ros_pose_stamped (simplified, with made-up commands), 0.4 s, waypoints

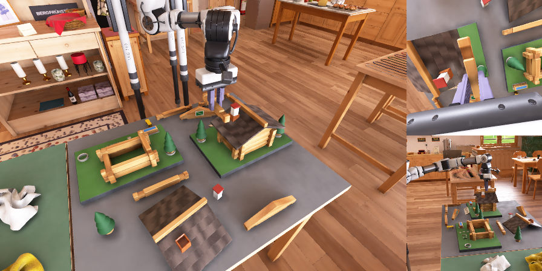R 833 65 1023, 0 0 -100, 11 -99 0, 17. Base. Camera 1313 -154 1372, -69 26 -67, 35 94 0
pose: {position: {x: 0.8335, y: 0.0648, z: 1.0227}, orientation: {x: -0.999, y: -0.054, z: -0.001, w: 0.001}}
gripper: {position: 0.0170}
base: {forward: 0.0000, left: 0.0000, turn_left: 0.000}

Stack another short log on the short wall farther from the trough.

pose: {position: {x: 0.8139, y: -0.0938, z: 0.9768}, orientation: {x: -0.998, y: -0.064, z: -0.003, w: 0.001}}
gripper: {position: 0.0000}
base: {forward: 0.0001, left: 0.0001, turn_left: 0.000}
